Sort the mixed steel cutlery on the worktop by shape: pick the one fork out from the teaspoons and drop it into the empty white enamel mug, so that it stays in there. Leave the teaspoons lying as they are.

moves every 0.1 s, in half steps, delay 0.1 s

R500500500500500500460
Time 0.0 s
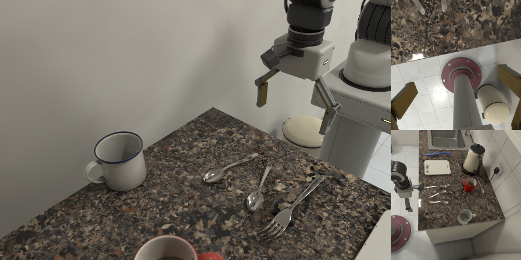C538 R550604392500600500430500571144

R497490492498500502460
R492476479496500504460
R485458456493500507500
R478444431491500511460
R472440408490500513460
R468444390489500513460
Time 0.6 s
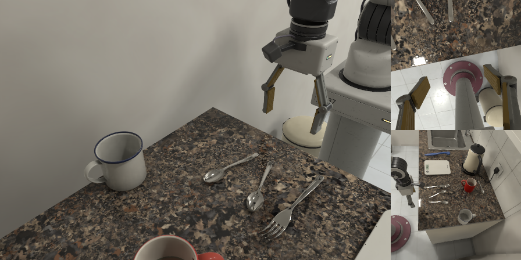C538 R547597385496600496430500571104

R467456378489500511460
R470468372489500509461
R475480368491500509500
R479492365491500509500
R482508369491500507500
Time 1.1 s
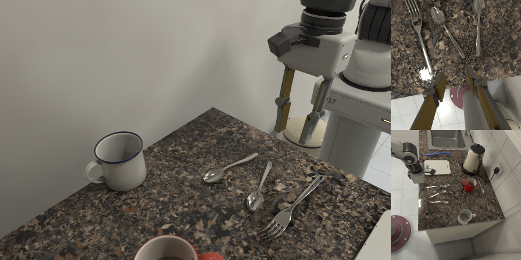C538 R542590360489599490430499571039

R485522380491500505500
R489532402
R490536430
R495530459498500500500
R496518481
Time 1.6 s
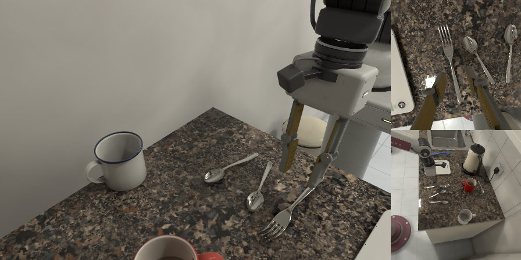C538 R539594340486598487430500571039

hold
hold
hold
R498520498502500498484
R496538496505498494500
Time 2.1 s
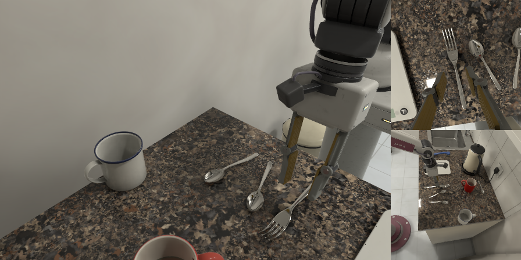C538 R539596338487598486430500572039

R496552496507498493500
R498552498507498493500
R498546498505500494500
R498536500504500496500
R498524500
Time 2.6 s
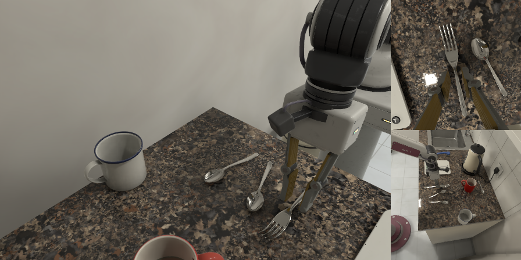C538 R538606337491599491430500571023

R500514500
hold
hold
hold
R500500500500500500476
hold
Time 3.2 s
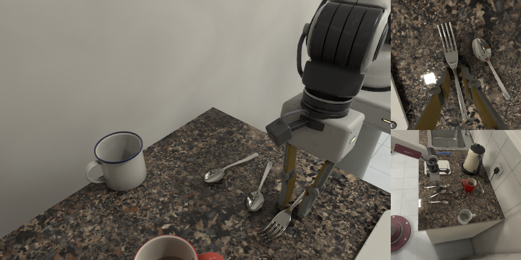C538 R539607337491599491429500571023

hold
hold
hold
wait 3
R496480498496500504500
R491460495489500509500
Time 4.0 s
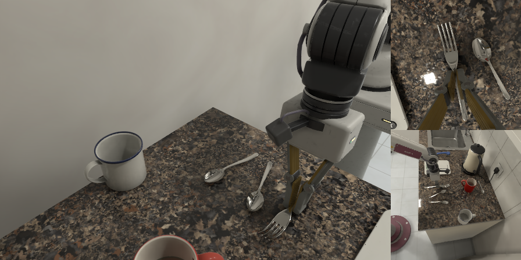C538 R538607337491599491429500571006

R477432491480502516500
R461418490473502521500
R441408489469504525500
R423406489467506528500
R404410491464506530500
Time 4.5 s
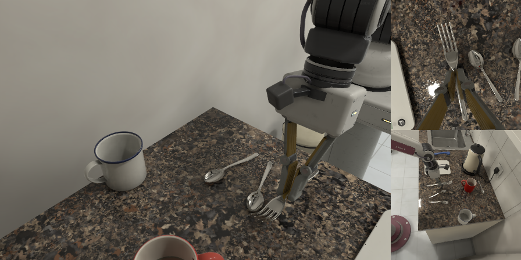C538 R532594336480595477430503572006

R392416494466508532500
R383424501466508532500
R379428507470510531500
R376434514472510531500
R373440520474512531500
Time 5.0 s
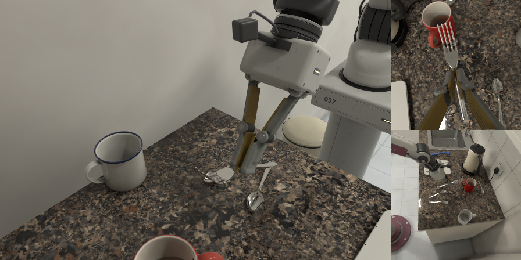C538 R510578335460581458433505574006

R372446528476512532500
R371452536478512532500
R373456542480514532500
R372460548481514530500
R375466556483514530500
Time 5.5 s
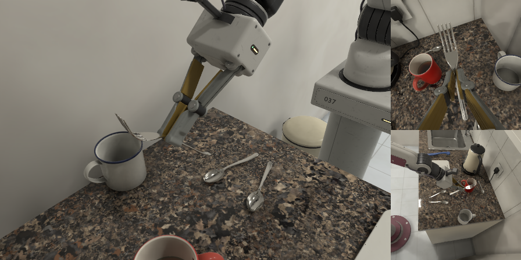C538 R484567341441564451439504579006

R376472563485514530500
R384480565487514529500
R396490565489514527500
R417498557492512521500
R438504547494508515500
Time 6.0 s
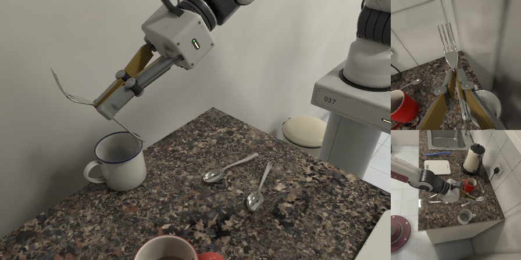C538 R461563352426546451446501584006

R462504530497506510500
hold
hold
hold
hold
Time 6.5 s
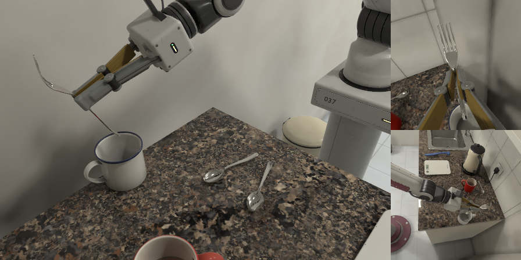C538 R455563357422541453449500586006

R506522503
R511546505
R517576508
R519590510
R521594512
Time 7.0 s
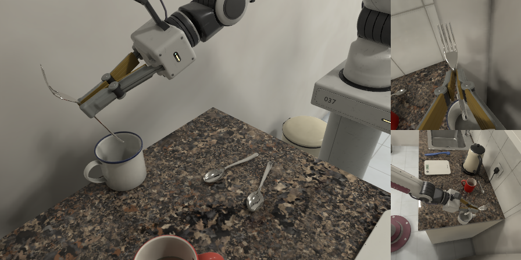C538 R457571358422541453449500586006

R519588512
R517572510
R511552507
R508532503
hold
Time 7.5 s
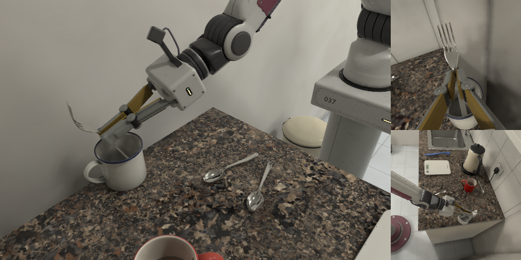C538 R460586360422541453449500586006

R502504500
hold
hold
R500500500500500500539
hold
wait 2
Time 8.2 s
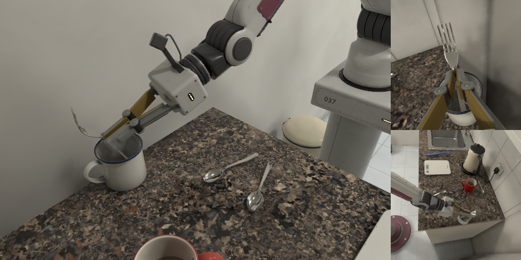C538 R460587360422541453449500586017

hold
hold
R508492505
R523482515
R541462525
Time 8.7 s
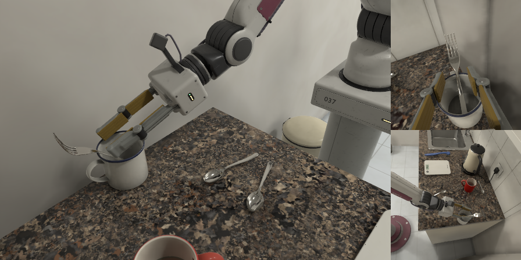C538 R461587360422541453449500586045

R558444535
R564428537
R566420538
R557424533
R545436527
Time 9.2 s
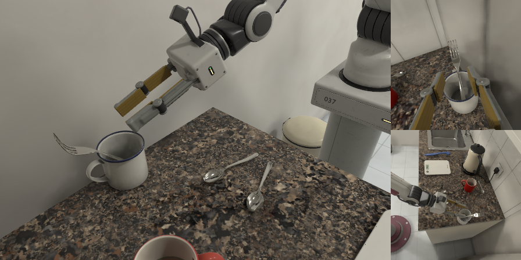C538 R472575367422541453449500586045

R530454517
hold
hold
hold
hold
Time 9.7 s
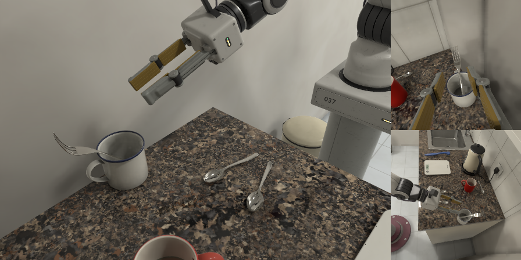C538 R477567370422541453449500586045

hold
hold
hold
hold
hold
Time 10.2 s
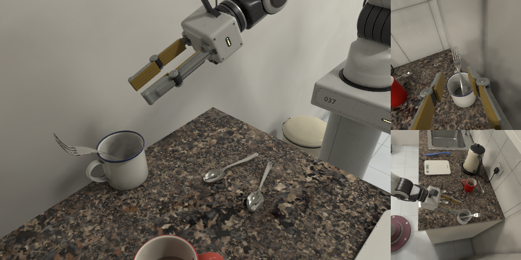C538 R477567370422541453449500586045

hold
hold
hold
hold
hold
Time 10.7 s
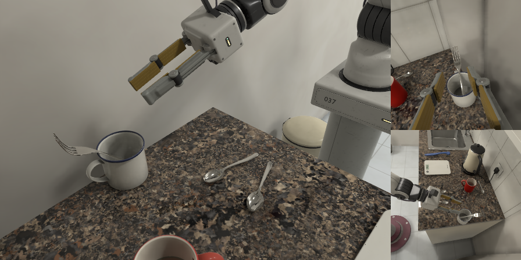C538 R477567370422541453449500586045

done
